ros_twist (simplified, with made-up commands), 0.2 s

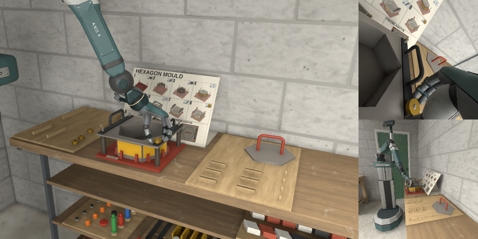R 498 411 118, 12 -8 -99, 59 81 1, 32, tips 15 23 125, 21 70 126, 4 70 126. Base. Camera 987 -431 553, -41 84 -35, 90 44 3

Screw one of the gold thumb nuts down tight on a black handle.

twist: {linear: {x: 0.000, y: 0.000, z: 0.000}, angular: {x: 0.00, y: 0.00, z: 0.00}}
gripper: {position: 0.024}
thumb: {thumb_x: 0.000, thumb_y: 0.029, thumb_z: 0.000}
index: {index_x: -0.001, index_y: -0.030, index_z: 0.000}
middle: {middle_x: 0.000, middle_y: -0.030, middle_z: 0.000}
cmd_vel: {linear: {x: 0.000, y: 0.000}, angular: {z: 0.00}}
